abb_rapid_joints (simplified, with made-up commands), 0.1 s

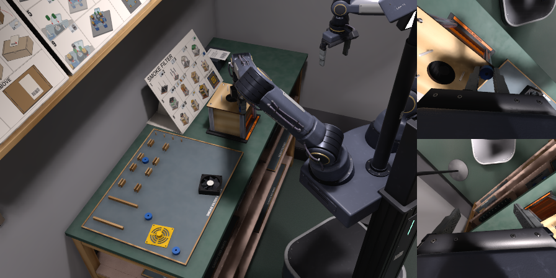R joints -23 10 10 99 -19 83 37, 362 -105 328, 0 0 -100, 0 100 0, 110. L joints 33 30 43 98 -44 69 97, 465 261 174, -1 0 -100, -94 33 1, 26. Torso joints 578. Base. Camera -674 1019 1345, 64 -33 -70, -52 -85 -7
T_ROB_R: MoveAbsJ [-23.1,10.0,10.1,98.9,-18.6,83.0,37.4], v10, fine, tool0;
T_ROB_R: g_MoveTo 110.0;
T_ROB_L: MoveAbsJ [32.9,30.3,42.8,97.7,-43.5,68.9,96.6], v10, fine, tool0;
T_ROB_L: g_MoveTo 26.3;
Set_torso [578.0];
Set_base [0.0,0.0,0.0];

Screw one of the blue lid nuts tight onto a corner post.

T_ROB_R: MoveAbsJ [-23.1,10.0,10.1,99.0,-18.6,82.9,37.4], v10, fine, tool0;
T_ROB_L: MoveAbsJ [36.4,31.8,47.8,97.8,-45.9,70.3,69.8], v200, fine, tool0;
T_ROB_L: g_MoveTo 0.0;
Set_base [0.0,-0.1,0.0];
